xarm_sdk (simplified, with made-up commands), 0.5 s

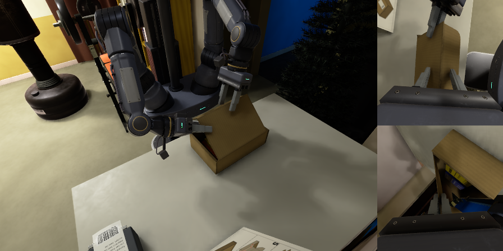R 503 -94 146, 24 91 -35, -69 -9 -72, 6. L 458 12 178, 15 -35 -92, -99 -9 -13, 49. Base. Camera 905 -318 611, -67 26 -69, 44 89 -9
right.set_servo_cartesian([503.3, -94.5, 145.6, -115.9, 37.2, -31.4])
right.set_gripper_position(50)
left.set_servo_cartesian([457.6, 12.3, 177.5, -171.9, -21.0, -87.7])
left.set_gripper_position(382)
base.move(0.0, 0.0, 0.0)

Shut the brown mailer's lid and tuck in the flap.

right.set_servo_cartesian([501.2, -91.1, 146.7, -115.1, 38.7, -31.3])
right.set_gripper_position(359)
left.set_servo_cartesian([458.7, 9.0, 173.8, -170.9, -21.4, -87.6])
base.move(0.0, 0.1, 0.0)
